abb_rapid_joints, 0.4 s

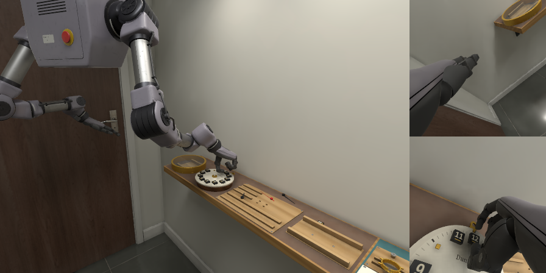R joints -29 20 97 -25 -51 75, 276 -464 33, -1 -7 -100, 65 -76 5, 13, tips 15 27 108, 23 67 110, 5 43 74, -11 40 65, -27 38 58. L joints -40 10 131 27 -58 -33, 241 239 108, 0 0 -100, -82 57 0, 29, tips 56 -104 75, 30 -143 96, 5 -153 102, -20 -145 97, -44 -123 85. Torso joints 660. Base. Camera -623 -716 466, 89 36 -28, 37 -93 0
T_ROB_R: MoveAbsJ [-29.5,19.5,96.7,-24.7,-50.6,74.6], vmax, fine, tool0;
T_ROB_R: g_MoveTo 13.2;
T_ROB_R: Set_thumb [15.4,26.6,108.4];
T_ROB_R: Set_index [22.7,66.5,110.2];
T_ROB_R: Set_middle [5.0,43.1,73.8];
T_ROB_R: Set_ring [-11.4,40.5,65.4];
T_ROB_R: Set_little [-27.1,38.0,58.5];
T_ROB_L: MoveAbsJ [-39.5,10.2,130.9,27.2,-58.5,-33.3], vmax, fine, tool0;
T_ROB_L: g_MoveTo 29.3;
T_ROB_L: Set_thumb [55.6,-103.8,74.6];
T_ROB_L: Set_index [30.3,-142.9,96.4];
T_ROB_L: Set_middle [5.0,-153.4,102.4];
T_ROB_L: Set_ring [-20.1,-144.7,97.2];
T_ROB_L: Set_little [-44.4,-122.5,85.1];
Set_torso [660.5];
Set_base [0.0,0.0,0.0];

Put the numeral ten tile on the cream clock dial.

T_ROB_R: MoveAbsJ [-36.2,27.6,100.7,-15.5,-38.6,61.7], vmax, fine, tool0;
T_ROB_R: g_MoveTo 13.3;
T_ROB_R: Set_thumb [15.5,26.8,108.4];
T_ROB_R: Set_index [23.0,66.7,110.2];
T_ROB_R: Set_middle [5.0,43.1,74.1];
T_ROB_R: Set_ring [-11.5,40.4,65.0];
T_ROB_R: Set_little [-27.2,37.3,59.5];
T_ROB_L: g_MoveTo 28.8;
T_ROB_L: Set_thumb [55.4,-103.9,74.6];
T_ROB_L: Set_index [30.0,-142.8,96.6];
T_ROB_L: Set_middle [5.0,-152.9,102.9];
T_ROB_L: Set_ring [-20.1,-144.6,97.3];
T_ROB_L: Set_little [-44.2,-122.8,85.3];
